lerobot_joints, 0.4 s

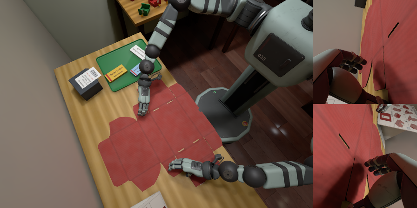R joints 109 40 32 82 -6 -12 -103, 631 -228 16, 41 -4 -91, 42 90 15, 81, tips 12 -11 103, 18 89 104, 3 90 105, -11 90 102. L joints 63 38 113 80 28 9 -142, 663 120 25, 55 -3 -83, -41 86 -30, 73, tips 12 3 105, 18 -83 105, 3 -83 105, -11 -84 102. Torso joints 680. Base. Camera 731 77 759, -20 -33 -92, -82 57 -3
{"right_j1.pos": 108.7, "right_j2.pos": 39.7, "right_j3.pos": 32.0, "right_j4.pos": 81.6, "right_j5.pos": -6.0, "right_j6.pos": -11.9, "right_j7.pos": -103.3, "right_grip.pos": 100, "right_thumb_x.pos": 11.7, "right_thumb_y.pos": -10.6, "right_thumb_z.pos": 102.9, "right_index_x.pos": 18.2, "right_index_y.pos": 89.4, "right_index_z.pos": 104.0, "right_middle_x.pos": 3.3, "right_middle_y.pos": 89.6, "right_middle_z.pos": 105.3, "right_ring_x.pos": -10.5, "right_ring_y.pos": 89.9, "right_ring_z.pos": 102.2, "left_j1.pos": 62.6, "left_j2.pos": 38.4, "left_j3.pos": 112.8, "left_j4.pos": 79.7, "left_j5.pos": 28.2, "left_j6.pos": 9.2, "left_j7.pos": -141.6, "left_grip.pos": 90, "left_thumb_x.pos": 12.2, "left_thumb_y.pos": 2.5, "left_thumb_z.pos": 104.7, "left_index_x.pos": 18.0, "left_index_y.pos": -82.9, "left_index_z.pos": 105.1, "left_middle_x.pos": 3.4, "left_middle_y.pos": -82.7, "left_middle_z.pos": 105.3, "left_ring_x.pos": -10.6, "left_ring_y.pos": -83.9, "left_ring_z.pos": 102.4, "t1.pos": 679.9, "forward.pos": 0.0, "left.pos": 0.0, "turn_left.pos": 0.0}

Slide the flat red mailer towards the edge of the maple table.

{"right_j1.pos": 109.1, "right_j2.pos": 40.4, "right_j3.pos": 31.6, "right_j4.pos": 83.6, "right_j5.pos": -6.1, "right_j6.pos": -10.9, "right_j7.pos": -103.4, "right_grip.pos": 100, "right_thumb_x.pos": 19.3, "right_thumb_y.pos": -10.1, "right_thumb_z.pos": 103.2, "right_index_x.pos": 18.8, "right_index_y.pos": 89.1, "right_index_z.pos": 104.2, "right_middle_x.pos": 3.3, "right_middle_y.pos": 89.6, "right_middle_z.pos": 105.3, "right_ring_x.pos": -10.6, "right_ring_y.pos": 89.9, "right_ring_z.pos": 102.2, "left_j1.pos": 61.6, "left_j2.pos": 39.6, "left_j3.pos": 112.7, "left_j4.pos": 81.5, "left_j5.pos": 27.8, "left_j6.pos": 9.8, "left_j7.pos": -140.9, "left_grip.pos": 100, "left_thumb_x.pos": 21.3, "left_thumb_y.pos": 10.7, "left_thumb_z.pos": 103.1, "left_index_x.pos": 18.0, "left_index_y.pos": -83.0, "left_index_z.pos": 105.0, "left_middle_x.pos": 3.4, "left_middle_y.pos": -83.2, "left_middle_z.pos": 106.2, "left_ring_x.pos": -10.6, "left_ring_y.pos": -83.7, "left_ring_z.pos": 102.5, "t1.pos": 679.4, "forward.pos": -0.1, "left.pos": 0.0, "turn_left.pos": 0.0}
